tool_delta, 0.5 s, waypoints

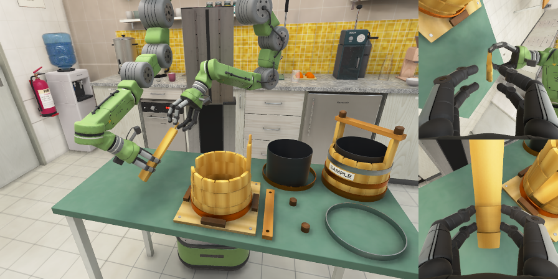R -233 447 761, 53 71 47, 66 0 -75, 39, tips 18 -27 146, 18 28 146, -18 27 146, -18 -27 146. L -133 331 850, -53 71 -47, -53 -71 -46, 35, tips 18 25 146, 18 -26 147, -18 -25 147, -18 25 146. Base. Camera 1370, -2 43 90, 100 4 0

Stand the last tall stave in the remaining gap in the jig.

R500500500500500500485t500507498i500488497m500487497r500513496 L502503541499500501486t500493500i500508500m500508500r500494500 B500500500
